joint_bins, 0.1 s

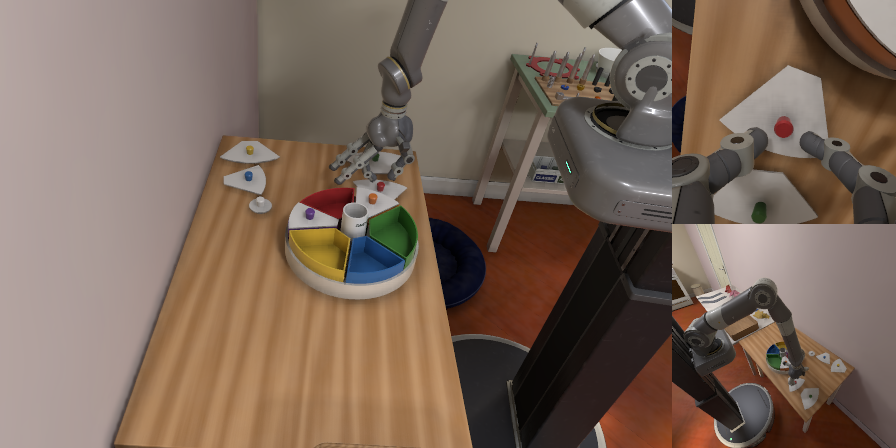R joints 30 56 -6 110 15 18 -78, 445 -281 61, -1 0 -100, 94 35 -1, 30, tips 0 -28 176, 30 125 157, 0 26 178, -30 125 157. Torso joints 917. Camera 493 829 812, 4 -76 -65, -99 -13 9

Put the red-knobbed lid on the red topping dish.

129 130 128 127 129 127 129 50 128 128 128 128 128 128 128 128 128 128 128 128 128
